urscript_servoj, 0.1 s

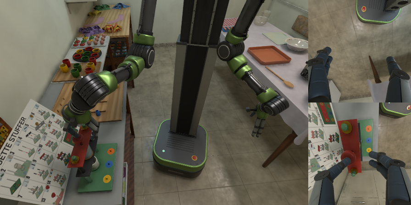R joints 7 20 87 -39 -86 -120, 607 -359 273, 4 -7 -100, -31 95 -8, 43, tips 0 -30 145, 12 30 147, -12 30 147. L joints 47 -18 90 -28 -100 -44, 167 392 23, 1 0 -100, -100 0 -1, 126, tips 0 75 145, 12 -74 147, -12 -74 147. Torso joints 816. Base. Camera 896 3 809, -68 -19 -70, -25 97 -2
servoj([0.1173, 0.3565, 1.5182, -0.6836, -1.4944, -2.0881]) # right
rq_move(168) # right
set_thumb([0.000, -0.030, 0.145]) # right
set_index([0.012, 0.030, 0.147]) # right
set_middle([-0.012, 0.030, 0.147]) # right
servoj([0.8126, -0.3142, 1.5661, -0.4909, -1.7523, -0.7745]) # left
rq_move(0) # left
set_thumb([0.000, 0.075, 0.145]) # left
set_index([0.012, -0.074, 0.147]) # left
set_middle([-0.012, -0.074, 0.147]) # left
set_torso([0.816])
set_base([0.000, 0.000, 0.0000])

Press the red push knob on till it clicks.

servoj([0.1252, 0.3611, 1.5131, -0.6669, -1.4933, -2.0919]) # right
rq_move(154) # right
set_thumb([0.000, -0.036, 0.149]) # right
set_index([0.012, 0.031, 0.147]) # right
set_middle([-0.012, 0.030, 0.146]) # right
servoj([0.8104, -0.3155, 1.5708, -0.4906, -1.7563, -0.7743]) # left
set_torso([0.815])
set_base([0.000, 0.000, -0.0002])
